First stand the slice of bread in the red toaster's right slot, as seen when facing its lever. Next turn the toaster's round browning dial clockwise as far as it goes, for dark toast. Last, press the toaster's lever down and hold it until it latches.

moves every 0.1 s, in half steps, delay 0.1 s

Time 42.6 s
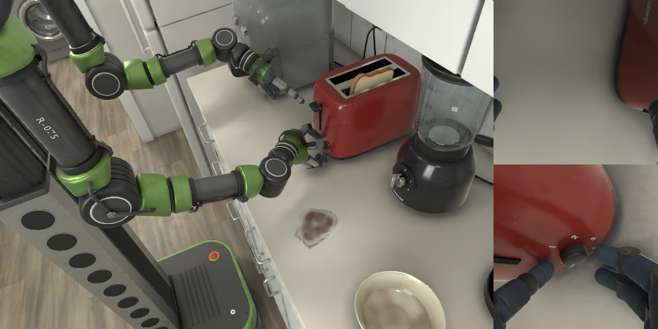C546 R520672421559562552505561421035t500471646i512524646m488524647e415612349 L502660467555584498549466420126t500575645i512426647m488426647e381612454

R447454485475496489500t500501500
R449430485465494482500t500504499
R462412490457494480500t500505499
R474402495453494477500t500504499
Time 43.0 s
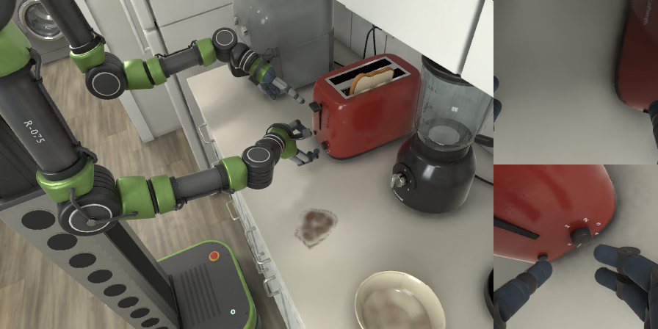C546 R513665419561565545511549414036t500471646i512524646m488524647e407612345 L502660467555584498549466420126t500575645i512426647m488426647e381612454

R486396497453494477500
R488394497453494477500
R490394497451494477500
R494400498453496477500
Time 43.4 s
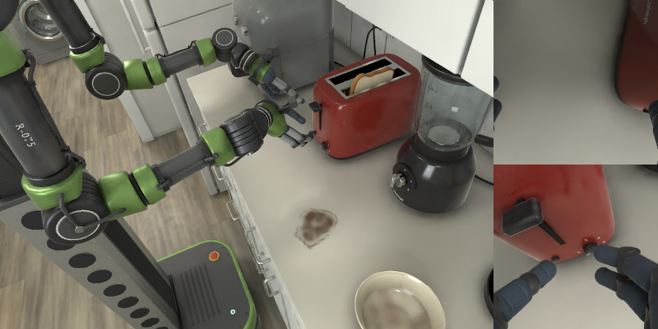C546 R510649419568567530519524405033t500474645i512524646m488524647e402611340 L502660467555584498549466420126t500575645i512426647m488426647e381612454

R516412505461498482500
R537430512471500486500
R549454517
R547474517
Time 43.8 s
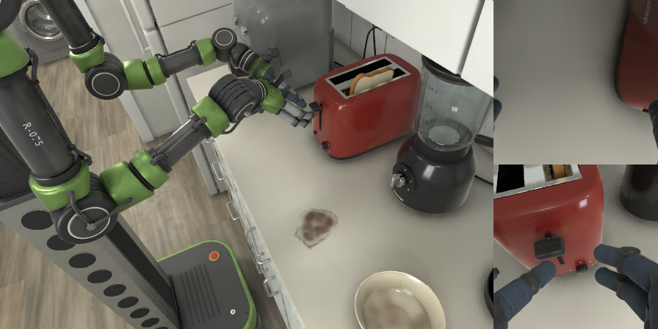C546 R513636419574565518522502402033t500474645i512524646m488524647e405611341 L502660467555584498549466420126t500575645i512426647m488426647e381612454

R531488512
hold
hold
hold
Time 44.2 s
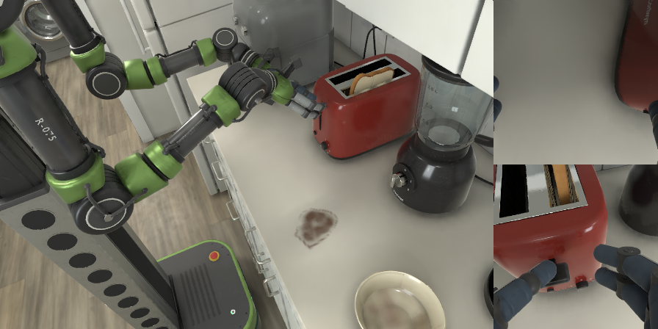C546 R518634421574565516521500402033t500474645i512524646m488524647e411612345 L502660467555584498549466420126t500575645i512426647m488426647e381612454

hold
hold
R500520500
R500540500500498498500
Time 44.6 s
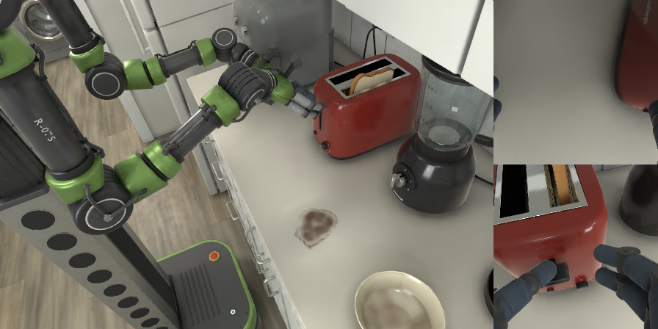C546 R518634421574565516521500402033t500474645i512524646m488524647e411612345 L502660467555584498549466420126t500575645i512426647m488426647e381612454

R498558498
R496568498
R496572498
R496576498
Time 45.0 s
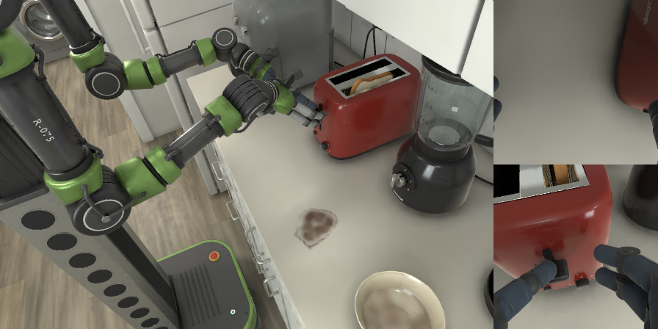C546 R518641422575564517522500402033t500474645i512524646m488524647e410612345 L502660467555584498549466420126t500575645i512426647m488426647e381612454

R496570498
R496562498
R496552498
R496546498
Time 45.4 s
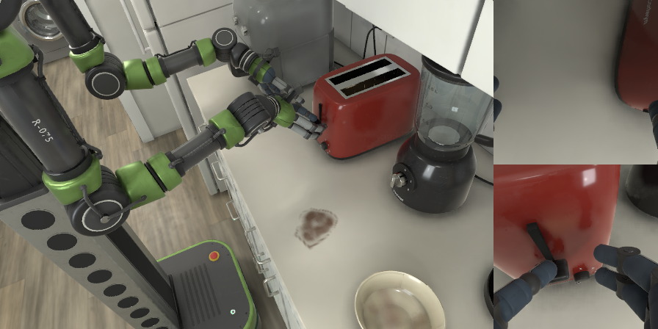C546 R518652422575564517522500402032t500474645i512524646m488524647e410612344 L502660467555584498549466420126t500575645i512426647m488426647e381612454

Rt500500501
R498516498
hold
hold
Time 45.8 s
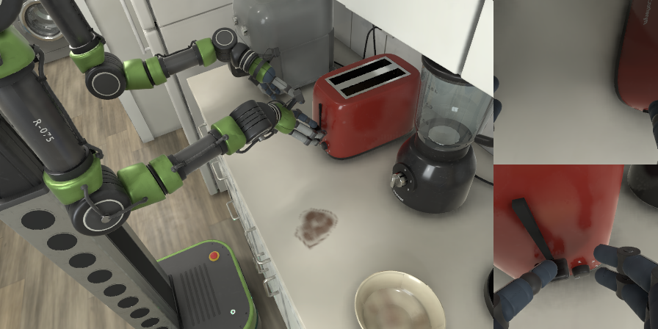C546 R518656421575564517522500402032t500475646i512524646m488524647e410612345 L502660467555584498549466420126t500575645i512426647m488426647e381612454

hold
hold
Rt500499500
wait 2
R492486496t500499500
R482468491
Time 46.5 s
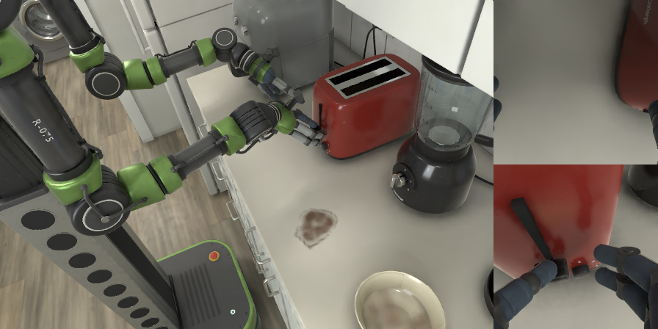C546 R518657421575564517522500403032t500475645i512524646m488524647e410612345 L502660467555584498549466420126t500575645i512426647m488426647e382612454

R461448480
R438438467
R418432456
R407434449
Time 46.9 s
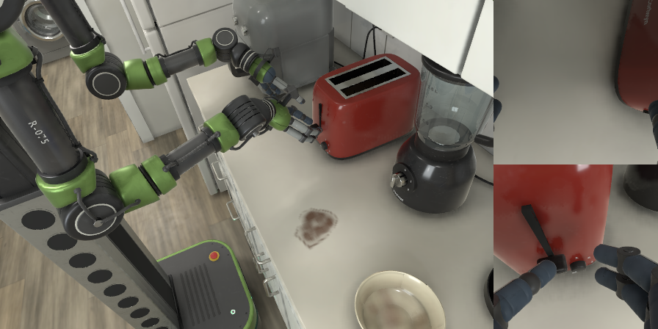C546 R514651419575564517522500402033t500474646i512524646m488524647e406612341 L502660467555584498549466420126t500575645i512426647m488426647e381612454

R409438449
R416444453
R436456463
R453468473
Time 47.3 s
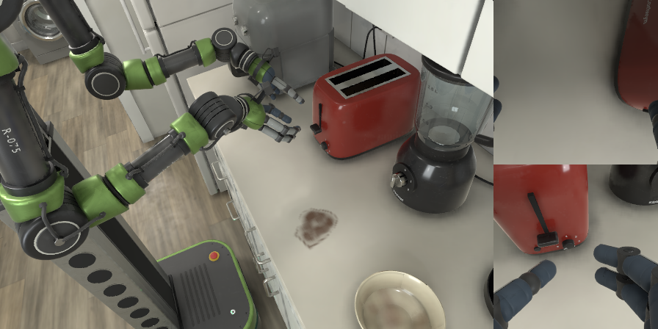C546 R500641411575564517522500403033t500474646i512524646m488524647e394608331 L502660467555584498549466420126t500575645i512426647m488426647e381612454

R471482484
hold
hold
hold
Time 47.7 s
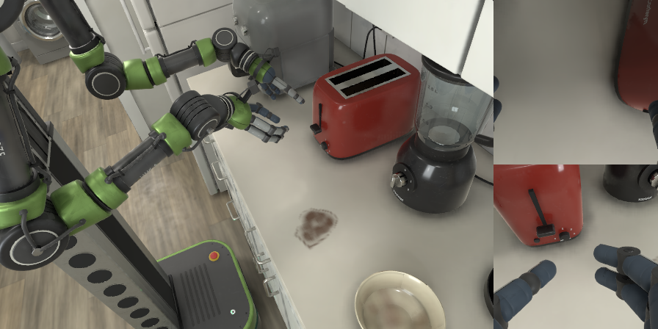C546 R494637408575564517522500403033t500474646i512524646m488524647e390606327 L502660467555584498549466420126t500575645i512426647m488426647e382612454

R498498498
hold
hold
hold
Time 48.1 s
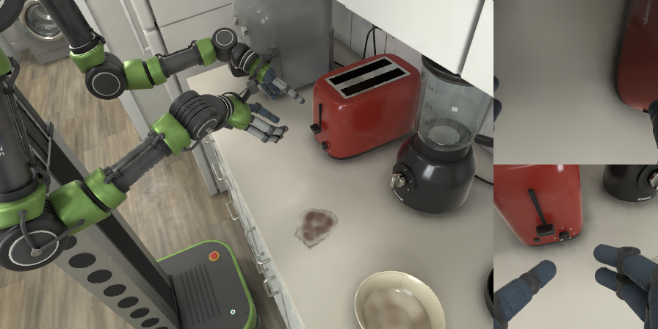C546 R494637408575564517522500403033t500474646i512524646m488524647e389606327 L502660467555584498549466420126t500575645i512426647m488426647e382612454

hold
hold
hold
hold
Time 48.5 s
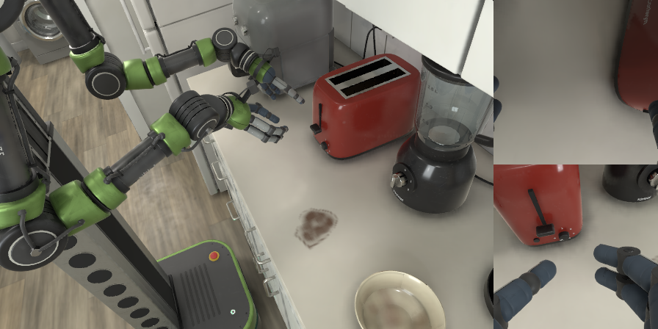C546 R494637408575564517522500402033t500474646i512524646m488524647e389606327 L502660467555584498549466420126t500575645i512426647m488426647e382612454

done
